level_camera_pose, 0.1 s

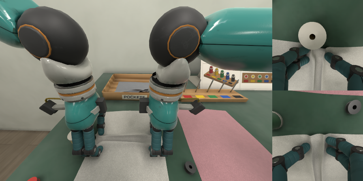R 51 243 142, -2 100 -1, 1 -1 -100, 31, tips 0 -24 145, 12 24 146, -12 25 146. L -104 243 141, 2 100 -2, 0 2 100, 29, tips 0 22 145, 12 -24 146, -12 -24 147. Base. Head 3 32. Camera 260, 0 53 85, 100 0 0
R513561285498600499501499400031t500500500i500500500m500500500 L474561285502600498500502600029t500500500i500500500m500500500 B500500500 E500500

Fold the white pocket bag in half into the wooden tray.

R513561286499600499501499400041t500492501i500505501m500503500 L474561285501600498500502600042t500510501i500495500m500495500
